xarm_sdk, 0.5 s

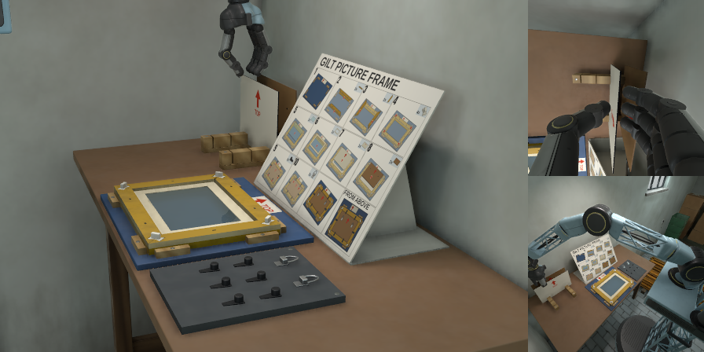R 842 438 217, 11 -1 -99, 99 -8 11, 17, tips 0 -21 176, 30 19 178, 0 19 178, -30 19 178. Base. Camera 26 -1308 538, 42 85 -31, 90 -45 0
arm.set_servo_cartesian([841.9, 438.3, 216.9, 173.6, 0.1, 85.6])
arm.set_gripper_position(96)
arm.move_thumb(0.0, -21.4, 175.7)
arm.move_index(30.3, 19.4, 178.0)
arm.move_middle(0.0, 19.1, 178.2)
arm.move_ring(-30.3, 19.2, 178.3)
base.move(0.0, 0.0, 0.0)

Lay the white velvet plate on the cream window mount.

arm.set_servo_cartesian([847.6, 435.9, 181.4, 173.5, 0.1, 85.1])
arm.set_gripper_position(97)
arm.move_thumb(0.0, -21.5, 176.3)
arm.move_index(30.3, 19.5, 178.5)
arm.move_middle(0.0, 19.3, 178.3)
arm.move_ring(-30.3, 19.0, 178.3)
